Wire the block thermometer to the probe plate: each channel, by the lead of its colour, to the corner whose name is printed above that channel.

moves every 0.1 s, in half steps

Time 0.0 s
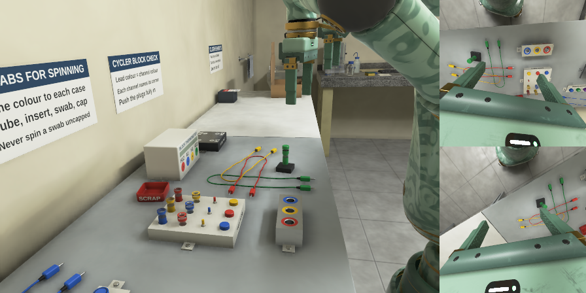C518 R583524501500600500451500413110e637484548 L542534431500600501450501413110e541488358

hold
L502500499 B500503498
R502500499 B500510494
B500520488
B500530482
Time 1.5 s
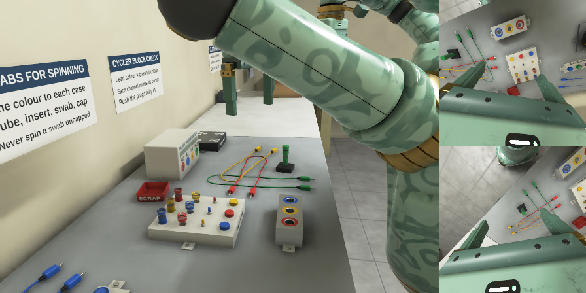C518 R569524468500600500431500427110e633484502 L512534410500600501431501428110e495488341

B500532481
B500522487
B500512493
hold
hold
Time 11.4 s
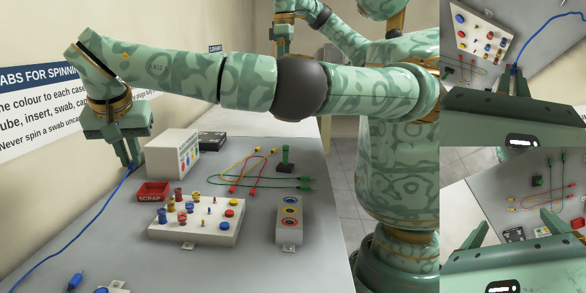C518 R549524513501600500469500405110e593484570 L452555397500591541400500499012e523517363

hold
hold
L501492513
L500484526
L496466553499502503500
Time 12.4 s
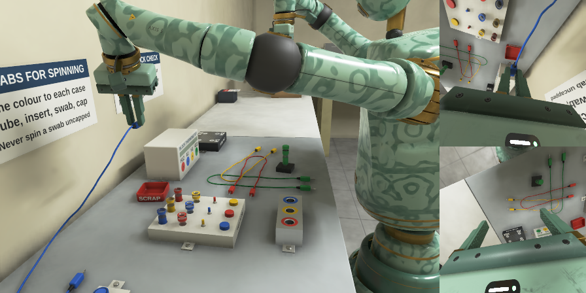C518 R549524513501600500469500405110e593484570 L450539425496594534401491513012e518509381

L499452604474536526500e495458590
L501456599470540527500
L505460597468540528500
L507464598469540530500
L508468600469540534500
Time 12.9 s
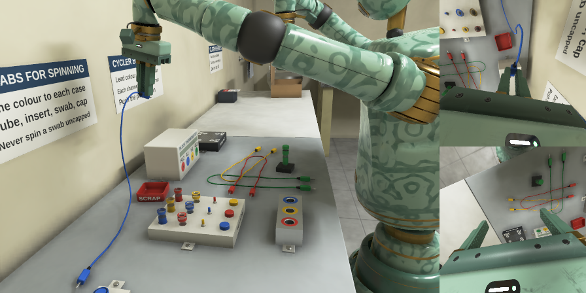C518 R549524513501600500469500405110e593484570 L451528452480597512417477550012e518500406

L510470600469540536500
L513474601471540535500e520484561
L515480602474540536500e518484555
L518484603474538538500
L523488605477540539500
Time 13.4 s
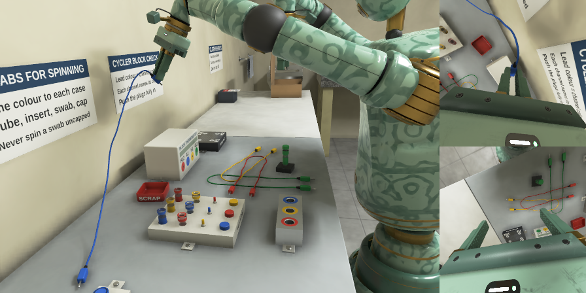C518 R549524513501600500469500405110e593484570 L454523479450587499451472582012e522496423

L525494604479540539500
L526502606479542539500
L526514606480542536500e513510538
L525526604480544536500e511514537
L527540599480546532500
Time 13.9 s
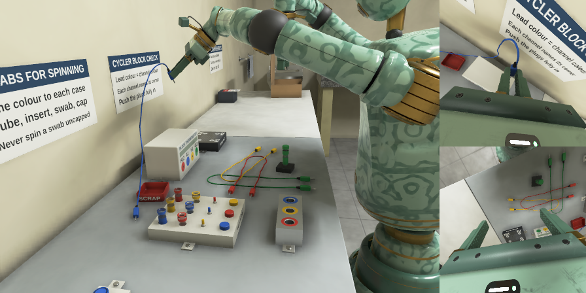C518 R549524513501600500469500405110e593484570 L461525507425565509495481598012e526498434

L527556595483548526500
L524572585483550522500
L524584575486552519500
L521596563492550516500
L520606555498544516500e483554496
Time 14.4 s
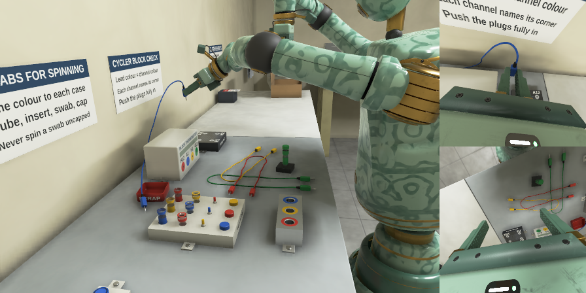C518 R549524513500600500469500405110e593484570 L468545530422552536541498591012e523510438

L518612551504536516500e489564504
L519610548508528514500
L516604539508520510500
L511592528504512505500
L506568515503504501500
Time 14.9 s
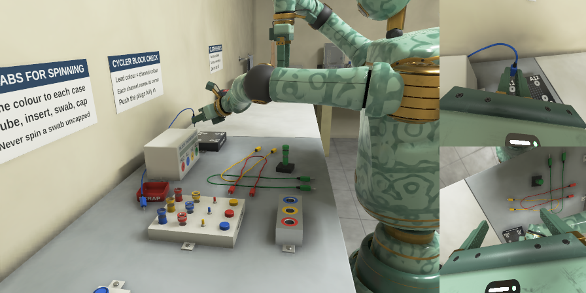C518 R549524513500600500469500405110e593484570 L472572542428542555561501579012e523528442

L501548504503500501500
L500526500
L499512498
hold
hold
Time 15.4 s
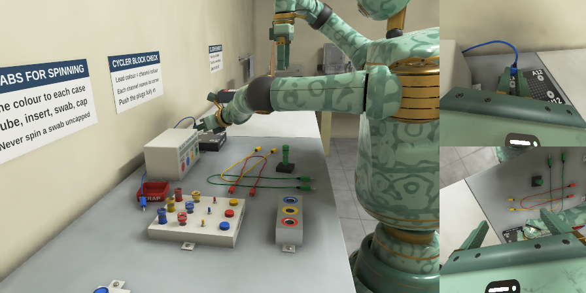C518 R549524513500600500469500405110e593484570 L473579542428541556561500579012e524533444

hold
hold
hold
L499498498
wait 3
L507502501
L512506504502500499500
L515510505
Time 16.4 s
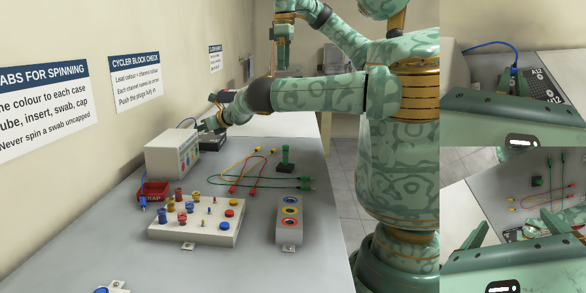C518 R549524513500600500469500405110e593484570 L474580543428541556561499579012e524534444

L512510504502500499500
L508512503
L504512500
L502512499
L502510499
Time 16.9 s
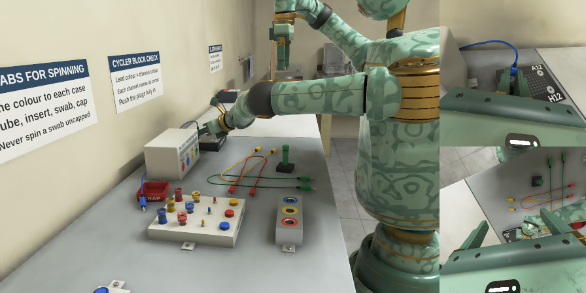C518 R549524513500600500469500405110e593484570 L475583543428541556561499579012e525536444

L502510499
L502510499
L500510500
L500510500
hold
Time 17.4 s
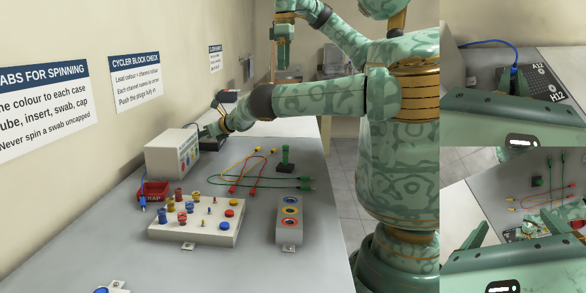C518 R549524513500600500469500405110e593484570 L475585543428540557561499579012e525538445

hold
hold
L499508498499500498500
L499516498
L500522500497500497500
L500524500
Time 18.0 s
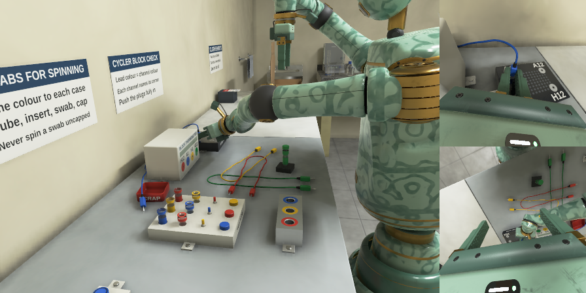C518 R549524513500600500469500405110e593484570 L475586543428539557561499579012e526539445

L500526500
L500522500
hold
hold
hold
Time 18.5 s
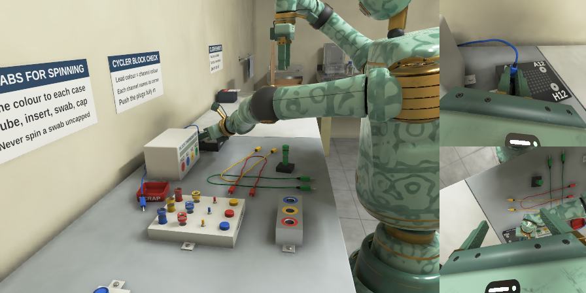C518 R549524513500600500469500405110e593484570 L475587543427539557561499579012e526540445

L499514498
L499508498499500496500
L499502498
L500498500
L502496499
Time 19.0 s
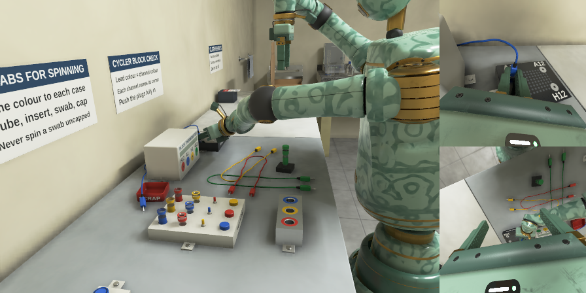C518 R549524513500600500469500405110e593484570 L475587543428540557561498579012e525539445

hold
hold
hold
R502500499500500500460 L501496497500500500513
R502500499500500500460
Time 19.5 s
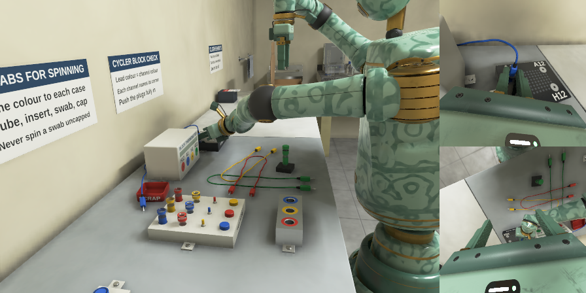C518 R549524513501600500469500405077e593484570 L475587543428541556561498579025e525539445

R502498499500500500460
R502500499500500500460
R500500500500500500472
hold
hold
hold
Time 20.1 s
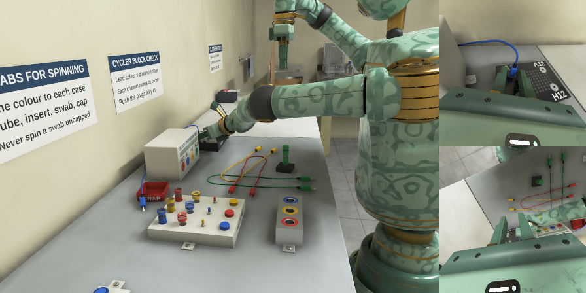C518 R549524513501600500469500405025e593484570 L475587543428541556561498579025e525539445

L506496498
L511488491
L524474473e477472470
L538458446500498500500e465456450
L544450417496488495500
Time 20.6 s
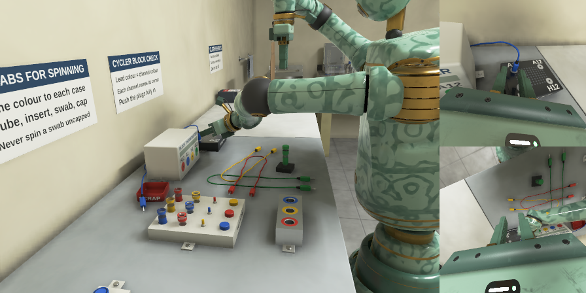C518 R549524514501600500469500405025e593484570 L481581535427541555560498580025e521533438

L540450396493474488500
L532458388490458480500
R502500499 L524466389487446473500e493456477
L518472396487438468500e502450495
L514474402489430463500
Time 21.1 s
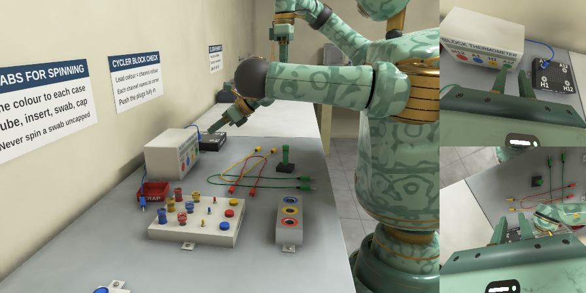C518 R549524513501600500469500405025e593484570 L488571507423562517520497598025e516521427

L514474406495426461500
L515476408499426460500
L515478408504428462500
L515478408510428461500
L515478408515430464500
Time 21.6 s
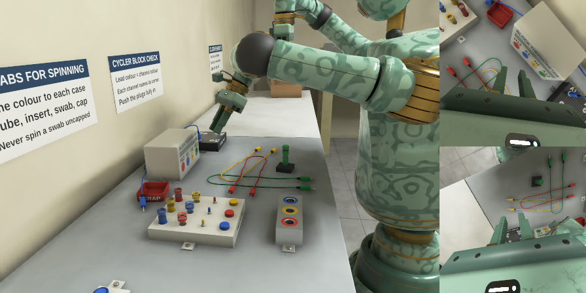C518 R549524513501600500469500405025e593484570 L491566483453586479456498590025e518509423

L513478410519430467500
L513478410522430469500
L514478412527430472500
L516480412529430475500
L515480414530432479500
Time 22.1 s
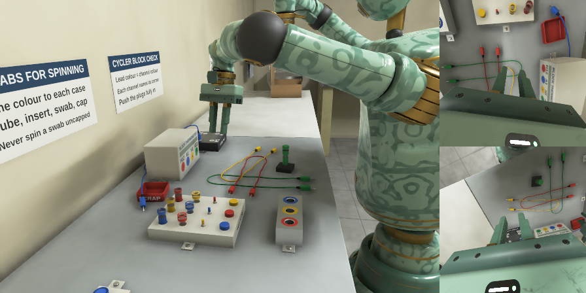C518 R549524513501600500469500405025e593484570 L494561462487597481415498552025e517501401

L515480414534434484500
L515480414536434488500
L516480416536434492500
L514480417535434497500
L511484435528448500500
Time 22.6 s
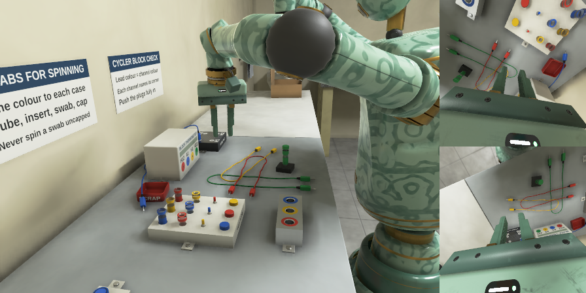C518 R549524513501600500469500405025e593484570 L498555437498599513401499489025e526503366

L506492467513474499500
L501498493504492499500
hold
hold
L508490460512476504500
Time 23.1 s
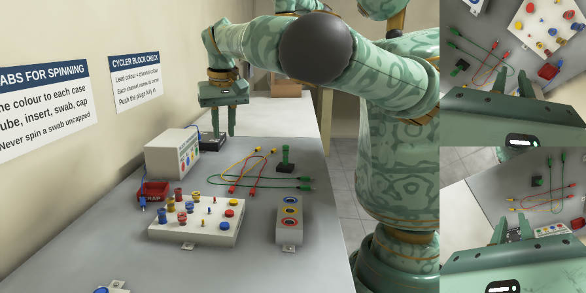C518 R549524513501600500469500405025e593484570 L498554435497598517402500481025e529505360

L512482424525452509500
L516476401528446510500
R501500497 L518476400523454510500
R496512506500502500500 L515478408516466508500
R490526508501506502500 L512480418509478507500
